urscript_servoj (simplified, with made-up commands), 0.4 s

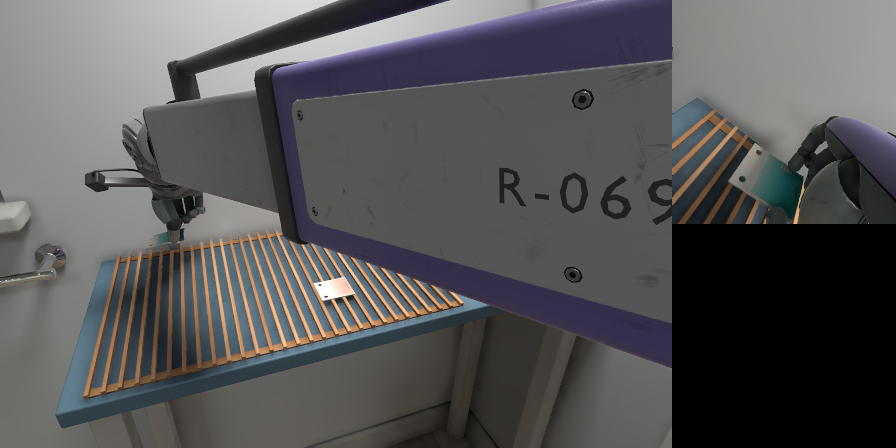R joints -21 79 232 -18 -46 31, 816 266 59, 0 0 -100, 100 -1 0, 18, tips 17 22 105, 17 75 105, 7 35 82, -8 31 74, -18 32 67. Torso joints 692. Base. Camera 147 208 396, 84 -29 -45, -33 -94 -1
servoj([-0.3656, 1.3845, 0.232, -0.3125, -0.7947, 0.5333])
rq_move(205)
set_thumb([0.017, 0.022, 0.105])
set_index([0.017, 0.075, 0.105])
set_middle([0.007, 0.035, 0.082])
set_ring([-0.008, 0.031, 0.074])
set_little([-0.018, 0.032, 0.067])
set_torso([0.692])
set_base([0.000, 0.000, 0.0000])

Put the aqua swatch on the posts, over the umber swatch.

servoj([-0.2292, 1.3816, 0.170, -0.2102, -0.7602, 0.3487])
rq_move(210)
set_thumb([0.017, 0.023, 0.104])
set_index([0.017, 0.073, 0.105])
set_middle([0.007, 0.034, 0.082])
set_ring([-0.008, 0.031, 0.073])
set_little([-0.017, 0.032, 0.067])
set_base([0.000, 0.000, 0.0001])
